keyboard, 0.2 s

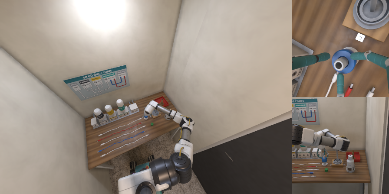R -3 1111 583, -11 94 33, 28 34 -90, 48, tips 0 -31 199, 26 15 199, -26 15 199. Base. Camera 1211, 0 79 61, 100 0 0

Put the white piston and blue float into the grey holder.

> index -1 -1 0 middle 1 -1 0
